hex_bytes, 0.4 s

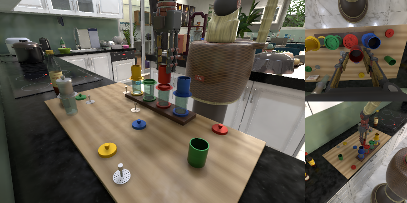R 48 119 565, 0 100 -1, 70 -1 -72, 47. Camera 341, 0 43 90, 100 -1 0

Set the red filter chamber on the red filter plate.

94E6E08CD800800800B54
